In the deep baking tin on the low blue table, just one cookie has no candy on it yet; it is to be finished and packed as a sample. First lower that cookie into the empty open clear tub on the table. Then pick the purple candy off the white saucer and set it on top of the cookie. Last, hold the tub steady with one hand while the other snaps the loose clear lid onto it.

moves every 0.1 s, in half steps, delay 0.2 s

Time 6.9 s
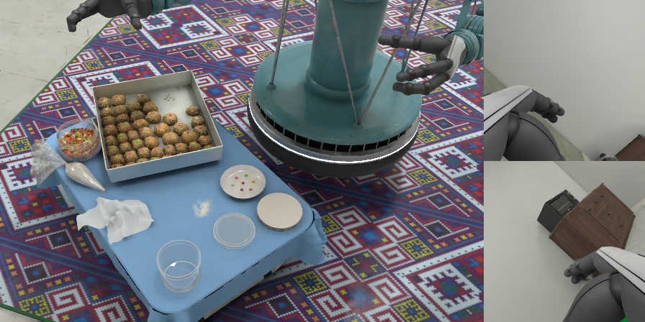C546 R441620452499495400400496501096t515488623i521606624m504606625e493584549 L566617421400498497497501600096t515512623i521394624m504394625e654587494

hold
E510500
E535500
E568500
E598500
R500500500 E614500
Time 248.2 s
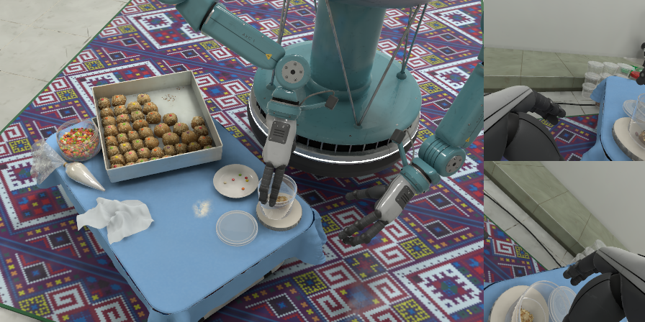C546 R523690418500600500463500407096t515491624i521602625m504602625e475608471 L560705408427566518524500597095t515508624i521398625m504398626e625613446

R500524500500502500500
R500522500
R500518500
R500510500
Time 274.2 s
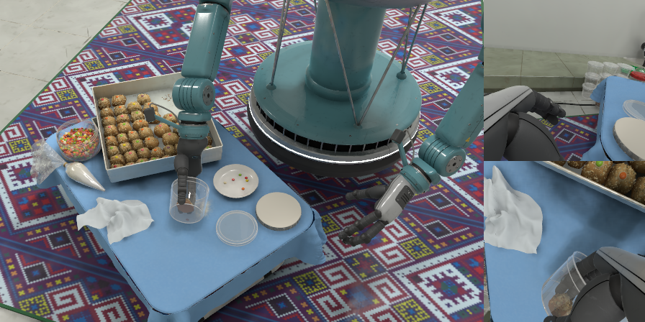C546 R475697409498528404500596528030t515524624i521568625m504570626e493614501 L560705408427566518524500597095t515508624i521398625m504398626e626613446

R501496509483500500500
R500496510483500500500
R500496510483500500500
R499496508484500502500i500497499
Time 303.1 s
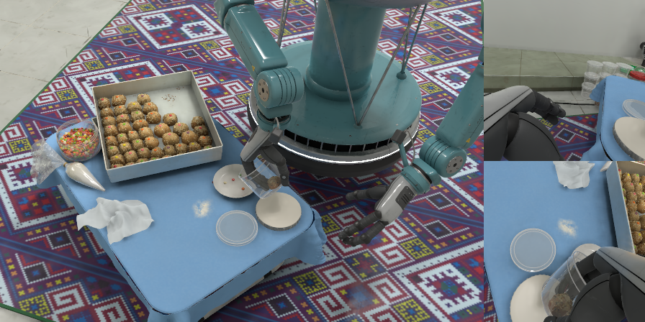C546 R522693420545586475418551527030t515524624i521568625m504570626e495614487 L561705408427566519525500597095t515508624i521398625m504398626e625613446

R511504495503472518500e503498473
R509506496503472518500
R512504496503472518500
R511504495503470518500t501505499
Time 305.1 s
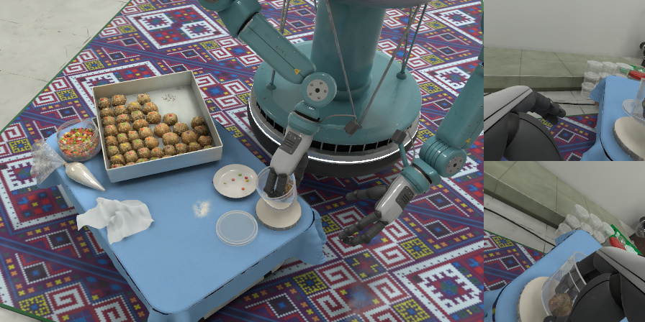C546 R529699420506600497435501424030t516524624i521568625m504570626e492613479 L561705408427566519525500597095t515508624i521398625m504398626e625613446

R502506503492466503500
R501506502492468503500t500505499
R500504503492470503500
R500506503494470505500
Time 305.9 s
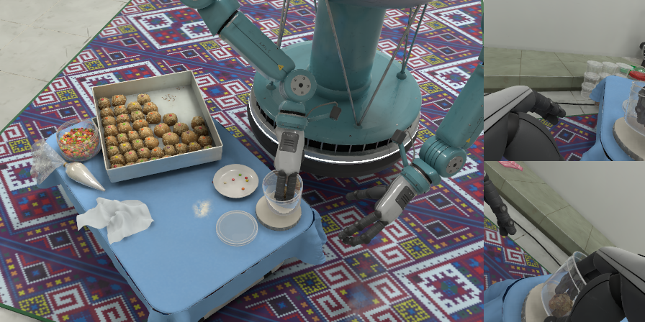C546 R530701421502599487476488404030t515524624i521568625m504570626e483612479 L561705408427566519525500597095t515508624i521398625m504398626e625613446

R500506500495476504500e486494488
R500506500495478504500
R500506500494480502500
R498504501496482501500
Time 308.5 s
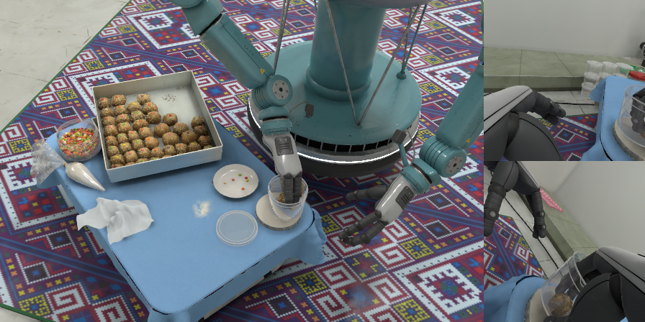C546 R530705420503598480516479403030t516524624i521568625m504570626e479610476 L561705408427566519525500597095t515508624i521398625m504398626e625613446

R502506499t499505499
R500504500
R500504500
R500504500t500505499
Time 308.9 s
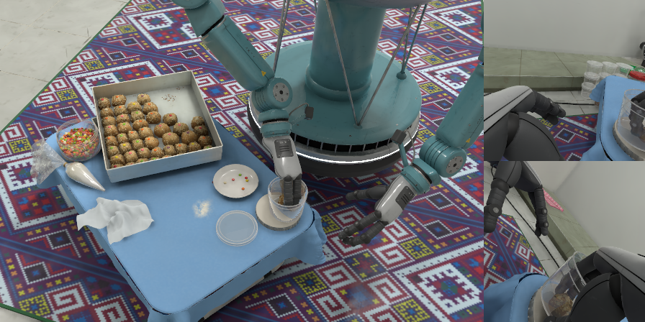C546 R530706420503598480516479403030t515524624i521568625m504570626e480611476 L561705408427566519525500597095t515508624i521398625m504398626e625613446

R500500500
hold
hold
hold
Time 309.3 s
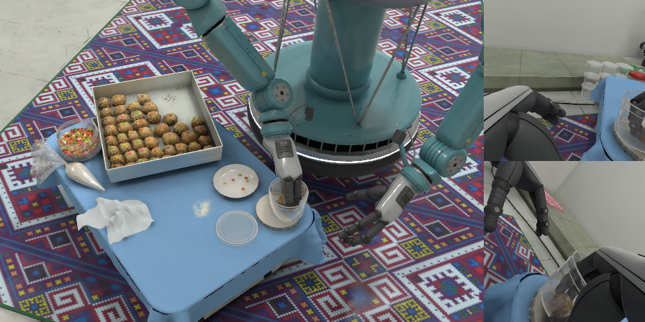C546 R530706421504598480516479403030t515524624i521568625m504570626e480611476 L561705408427566519525500597095t515508624i521398625m504398626e625613446

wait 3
Rt501505500
hold
hold
Rt501505499
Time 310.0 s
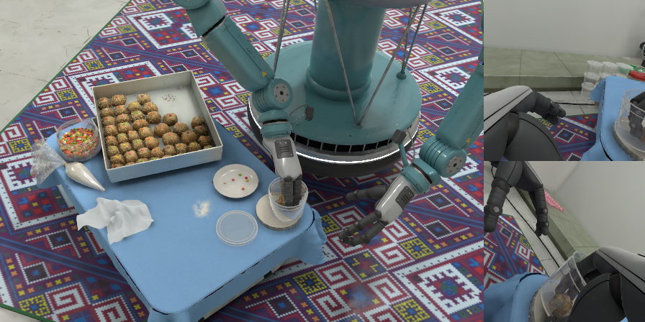C546 R530706420503598480516479403030t515524624i521568625m504570626e480611476 L561705408427566519525500597095t515508624i521398625m504398626e625613446

hold
hold
hold
hold
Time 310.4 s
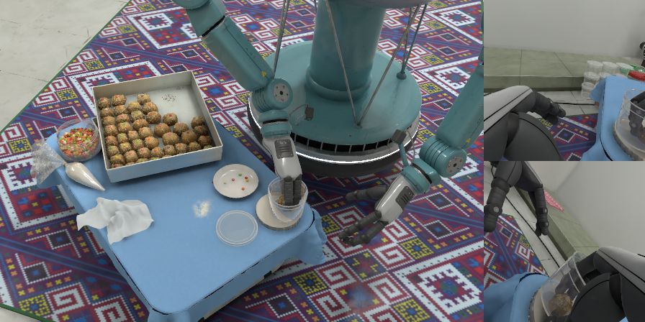C546 R530706420503598480516479403030t515524624i521568625m504570626e480611476 L561705408427566519525500597095t515508624i521398625m504398626e625613446

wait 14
R500502500502500499500
R502502499506500498500
Rt501505499
R500500500
hold
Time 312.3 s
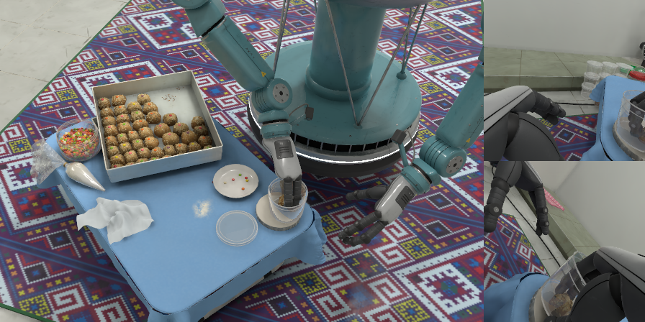C546 R530706420504598482516482403030t515524624i521568625m504570626e480610475 L561705408427566519525500597095t515508624i521398625m504398626e625613446

hold
hold
Ri500498500
R500500497503500500500t500502500i500499500m500499500
R500498497t500499500i500501500m500501500
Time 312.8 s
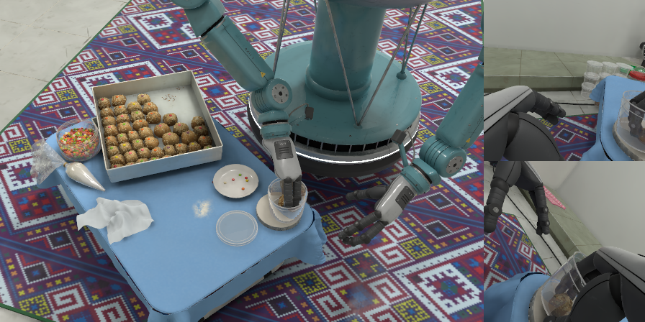C546 R530706420504598482516482403030t516524624i521568625m504570626e480610475 L561705408427566519525500597095t515508624i521398625m504398626e625613446

hold
R498498501t500498500i500502500m500502500
Rt500498500i500502500m500502500
R500498500t500496500i500504500m500504500
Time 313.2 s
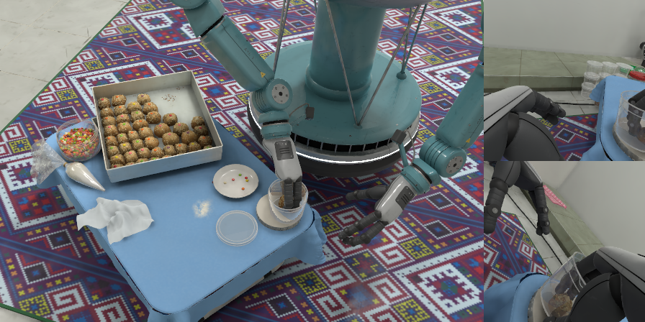C546 R530706420504599484516483403033t516523624i521569625m504571626e479610475 L561705408427566519525500597095t515508624i521398625m504398626e625613446

Rt500496500i500505500m500504500
hold
hold
R500490503
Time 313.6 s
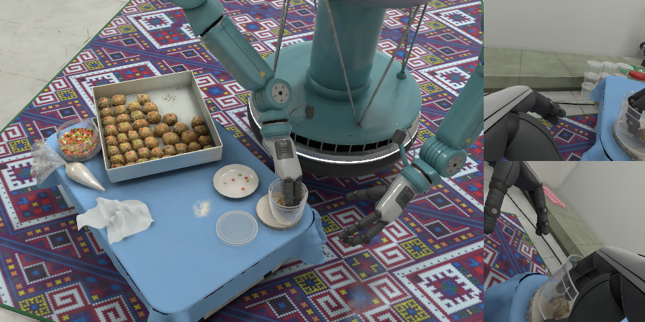C546 R530706420504599484516483403040t516519624i521574625m504575626e479610475 L561705408427566519525500597095t515508624i521398625m504398626e625613446

R499478506i500501500
R498462507
R499448508
R498430511e449482508
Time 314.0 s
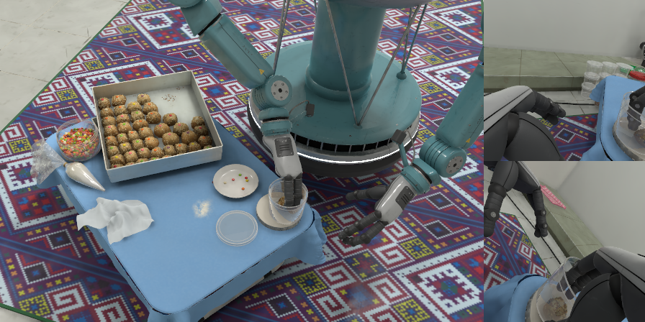C546 R530703421504599484516483403043t516518624i521575625m504576626e475609476 L561705408427566519525500597095t515508624i521398625m504398626e625613446

R492422513500498500500e442476505
R465440516501492502500e432468505
R437466516502484503500e426458507
R418488513504478502500e425452505
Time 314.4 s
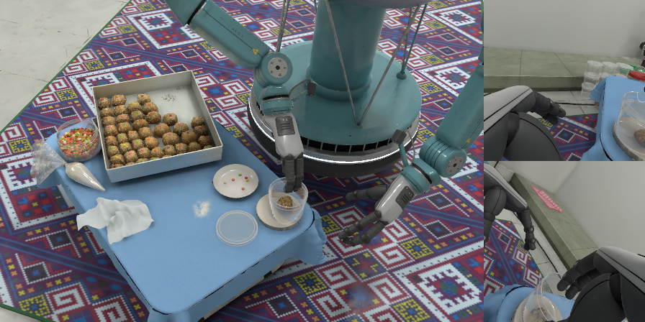C546 R528688423504599484517483403043t516518624i521576625m504576626e462604478 L561705408427566519525500597095t515508624i521398625m504398626e625613446

R411502513504474502500e430450506
R409514512507474502500
R410520509509476506500
R414528504512476506500
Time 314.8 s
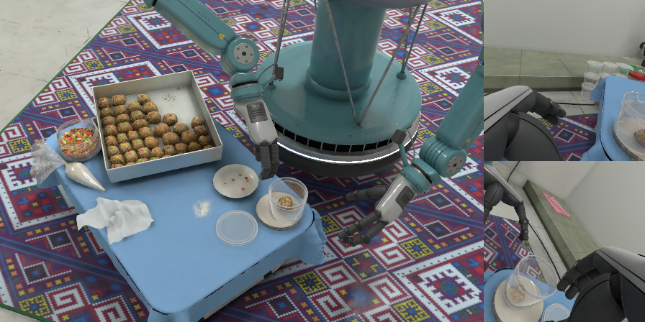C546 R511686427504599487533486407043t516518624i521576625m504576626e448594479 L560705408427566519525500597095t515508624i521398625m504398626e625613446

R420534502512476506500
R431532501511480505500
R443528500508484504500
R457520499507488502500
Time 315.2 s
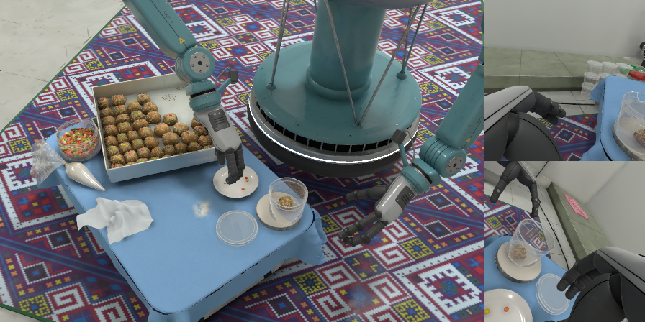C546 R493692428502600495549495413043t516518624i521576625m504576626e443589478 L561705408427566519525500597095t515508624i521398625m504398626e625613446

R473512500504492502500
R487506499
R496502501501500502500
hold
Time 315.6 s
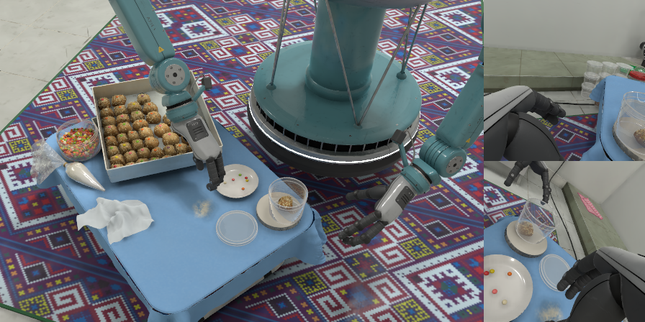C546 R485696428500600499556499417043t516518624i521576625m504576626e443589478 L561705408427566519525500597095t515508624i521398625m504398626e626613446

hold
hold
Rt499497501i499504501m500496498
Rt499488502i497514502m501482487
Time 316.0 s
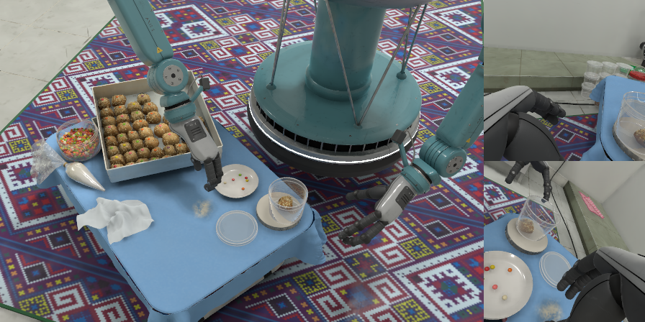C546 R485696428500600500556500417043t516518624i521576625m504576626e443589477 L561705408427566519525500597095t515508624i521398625m504398626e626613446

Rt500478500i496521500m502469467
Rt500474498i495525497m502474457
Rt500480497m502486463
Rm501498480
Rm500499492
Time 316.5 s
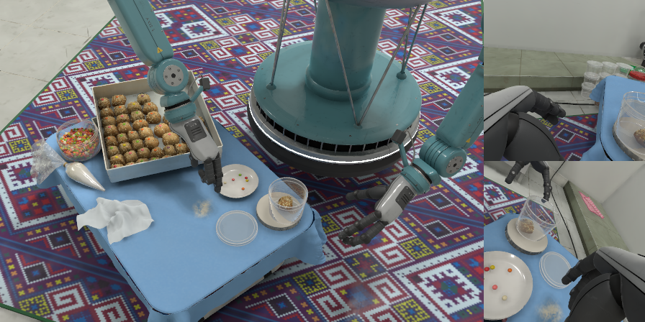C546 R485696428500600500556500417063t515494625i517600625m506545588e443589477 L561705408427566519525500597095t515508624i521398625m504398626e626613446

hold
hold
Rm500500499
hold
Rt501504501i500490502
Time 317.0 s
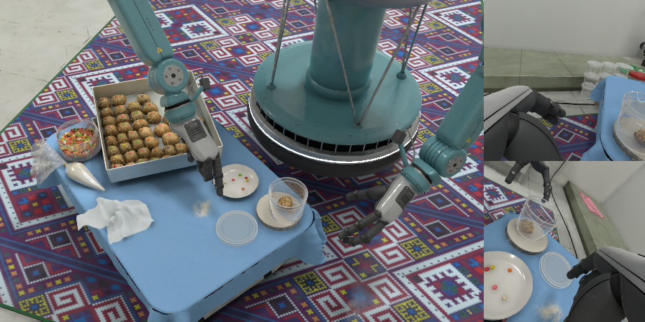C546 R485696428500600500556500417072t515487623i516605624m506544575e443589477 L561705408427566519525500597095t515508624i521398625m504398626e625613446

R500502500t500509502i499485502
Rt500512501i499484497
R503504500t500512500i500488492
R500506500t500511496i500489485
R500508500500502500500t500511490i501489485
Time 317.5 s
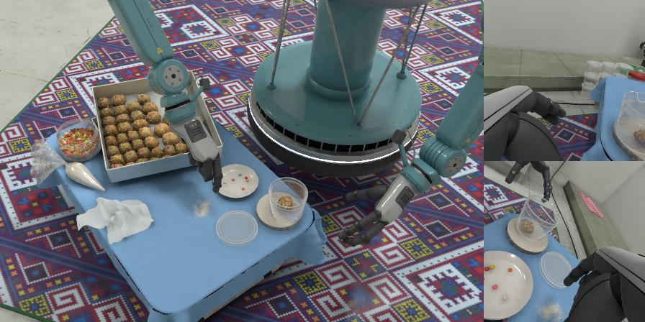C546 R485696428500600500556500417051t515499625i515587622m506544574e444589478 L561705408427566519525500597095t515508624i521398625m504398626e625613446

R500508500t500513483i501490490
R503510500500502500500t501509486i502490496
R503510500t501511490i501490499
R500512500500502500500t501510496i501488500
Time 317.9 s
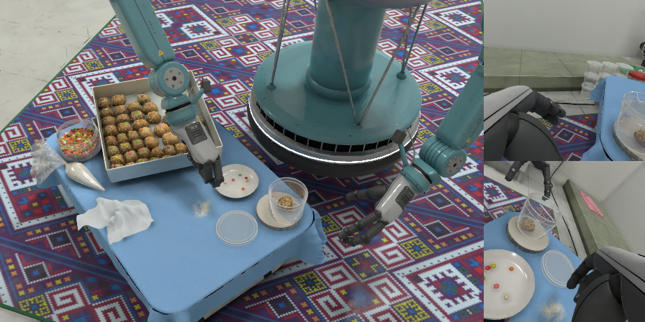C546 R485698428500600500555500416029t516515610i516574608m506544574e445591478 L561705408427566519525500597095t515508624i521398625m504398626e626613446

R500512500500502500500t501510498i501489500
R502512499t501509500i501495500
R503514500500502500500t501507500i501496500
R503514500t500506500i500498500
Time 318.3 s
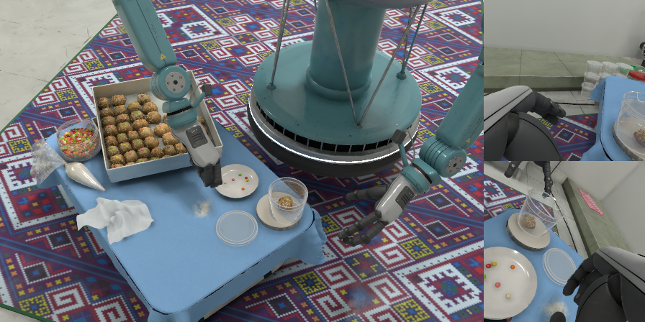C546 R485701428500600500554500416012t517526606i518562608m506543574e447593480 L561705408427566519525500597095t515508624i521398625m504398626e626613446

R501514502500504500500t500503500i500499500
R502514499t500502498i501493497m500500498
R502514499500502500500t501500500i500499500m500500501
R502512499500502500500t500502499i500498499m500500501
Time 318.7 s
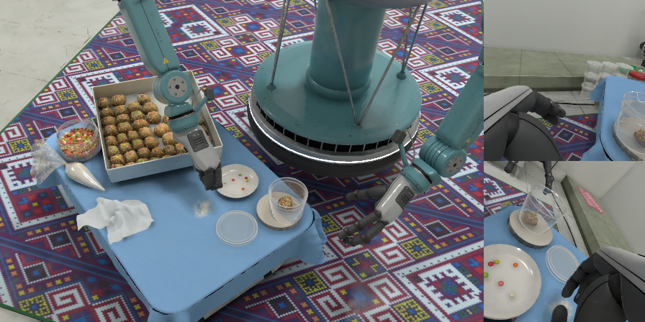C546 R486704428500600500552500414005t517531606i518560608m506543574e450596481 L561705408427566519525500597095t515508624i521398625m504398626e626613446

R501512502500504500500t501508497i501495497m500500499
R503514500t500502501i500502501m500501500
R503512500t500499501
R500512500500502500500t500498502m500500501
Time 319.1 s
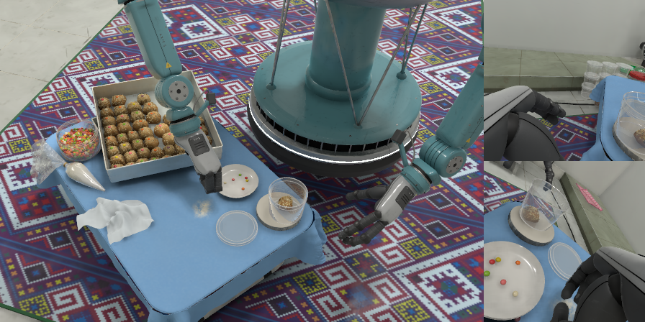C546 R486706428500600500550500414000t518536604i519555605m506543573e453599483 L561705408427566519525500597095t515508624i521398625m504398626e626613446

R500510500t500499501
R501510502500502500500
R500508500
R501508502
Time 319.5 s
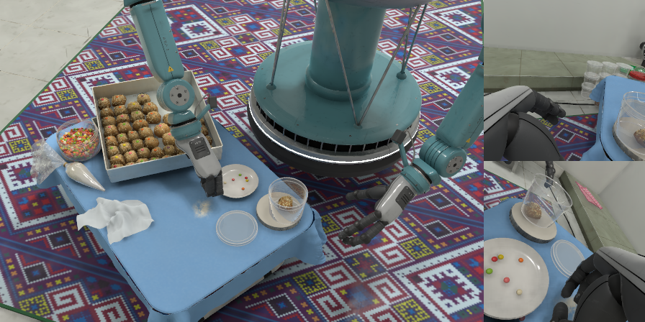C546 R486709428500600500549500413003t518534607i519560608m506544574e456601484 L561705408427566519525500597095t515508624i521398625m504398626e626613446

hold
R502502499
R500504500500502500500
R500504500
